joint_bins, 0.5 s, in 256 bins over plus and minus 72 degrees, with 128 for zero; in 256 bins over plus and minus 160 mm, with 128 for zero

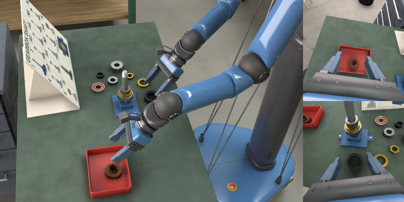R joints -41 -4 90 -22 -49 -147, 473 42 63, 65 19 -74, 29 -96 0, 73. L joints 21 17 81 18 -60 153, 663 371 157, 67 -4 -74, -6 -100 0, 68. Torso joints 845. Base. Camera 740 1128 1155, -16 -67 -72, -98 21 3

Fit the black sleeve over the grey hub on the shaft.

129 134 108 123 141 134 197 128 128 128 128 128 128 185 128 128 128 128
